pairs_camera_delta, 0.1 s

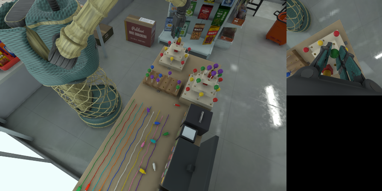R 255 -488 1082, -4 48 87, 95 -26 18, 24. Base. Camera 1704, 2 -51 -86

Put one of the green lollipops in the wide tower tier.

position x=-1 y=+1 z=+3 grip=-4 | base forward=+0 left=+0 turn_left=+0.0
